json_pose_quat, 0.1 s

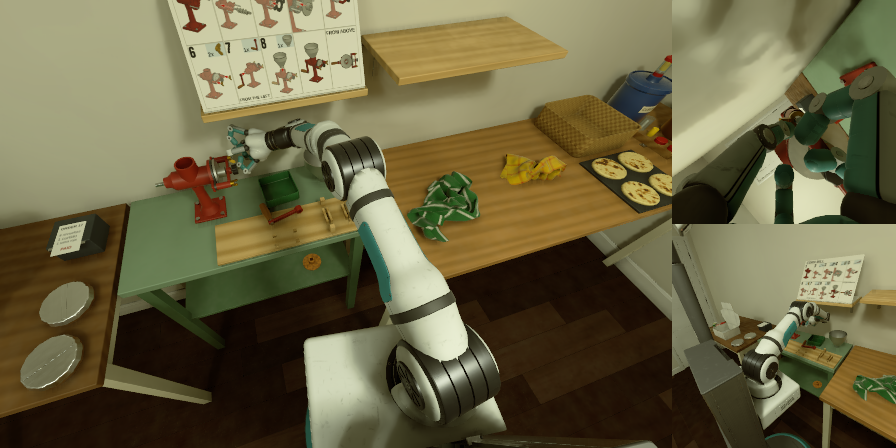R 804 399 172, 23 91 -36, -97 22 -7, 23, tips 0 6 143, 26 -8 108, 16 22 108, -16 22 108, -25 -9 108. Base. Head -9 54. Camera 15 176 789, 58 -10 -81, -16 -99 0
{"arm": {"position": [0.804, 0.399, 0.172], "rotation": [0.461, -0.528, 0.631, 0.332], "gripper": 0.023, "thumb": [0.000, 0.006, 0.143], "index": [0.026, -0.008, 0.108], "middle": [0.016, 0.022, 0.108], "ring": [-0.016, 0.022, 0.108], "little": [-0.025, -0.009, 0.108]}, "base": [0.000, 0.000, 0.000], "head": [-0.162, 0.941]}

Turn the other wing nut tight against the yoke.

{"arm": {"position": [0.814, 0.400, 0.160], "rotation": [0.461, -0.527, 0.632, 0.332], "gripper": 0.020, "thumb": [0.000, 0.000, 0.146], "index": [0.025, -0.009, 0.108], "middle": [0.016, 0.021, 0.108], "ring": [-0.016, 0.021, 0.108], "little": [-0.025, -0.008, 0.109]}}
